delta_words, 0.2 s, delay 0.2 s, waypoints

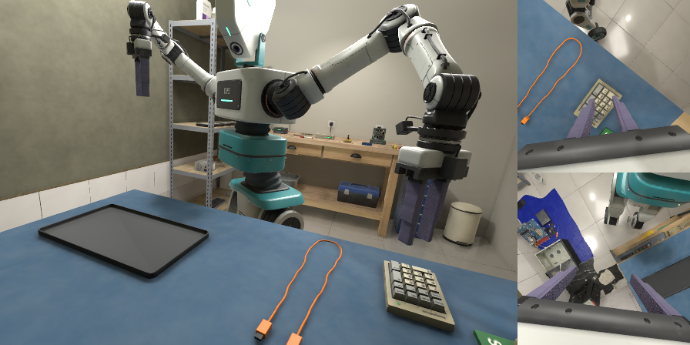R -416 -9 986, 0 100 0, 51 0 -86, 128. L 316 217 459, 0 100 0, 92 0 38, 42. Camera 316, 2 25 97, 100 -8 0

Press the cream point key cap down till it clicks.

R right 1 down 1 near 1 cw 1 L left 2 up 53 near 49 tipaway 0 open 50
